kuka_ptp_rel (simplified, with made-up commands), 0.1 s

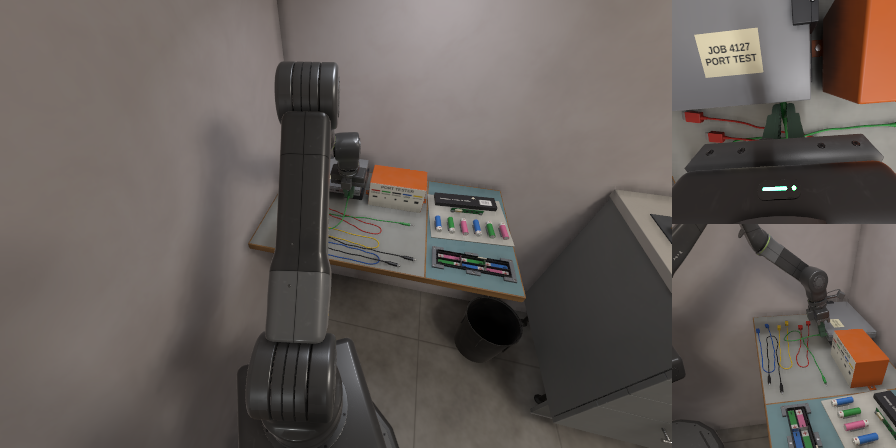R joints 18 58 67 -4 41 13, 664 -273 856, 20 -11 -97, -48 -88 0, 8. Torso joints 473. Camera -88 -23 1516, 67 -18 -72, -26 -97 0

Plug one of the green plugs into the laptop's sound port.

PTP_REL {A1 0.02, A2 0.13, A3 -0.19, A4 0.02, A5 0.10, A6 -0.04}
GRIP(23.1)
